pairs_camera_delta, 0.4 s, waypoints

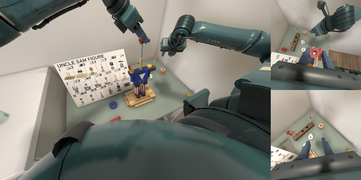R 190 -215 541, 6 7 100, 100 7 -6, 38. L 30 -215 366, 59 26 77, 41 72 -56, 40. Base. Head -29 52. Camera 574, 0 -62 -78

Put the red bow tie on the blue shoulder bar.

R: position x=+0 y=+0 z=+0 | L: position x=+0 y=+53 z=+68 rotation rx=-0.1 ry=+0.0 rz=+0.0 grip=-39 | base forward=+0 left=+0 turn_left=+0.0
